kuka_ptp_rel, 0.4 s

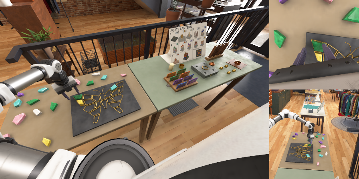R joints -62 108 106 93 72 74 -47, 760 172 54, 0 0 -100, 37 -93 0, 55. Torso joints 627. Base. Camera 241 -31 574, 59 -26 -76, -40 -92 0

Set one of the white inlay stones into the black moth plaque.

PTP_REL {A1 -4.78, A2 -1.59, A3 0.79, A4 -10.46, A5 -1.13, A6 2.35, A7 9.07}
GRIP(42.5)
